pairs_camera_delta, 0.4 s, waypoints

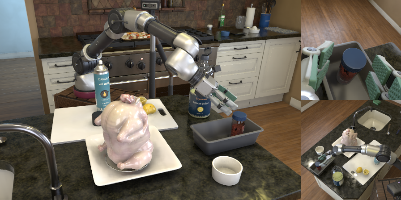R 296 15 987, 78 62 6, -25 40 -88, 64. Camera 579, 1 -91 -43

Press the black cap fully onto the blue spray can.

position x=-92 y=-19 z=+40 rotation rx=+0.6 ry=-10.2 rz=-3.9
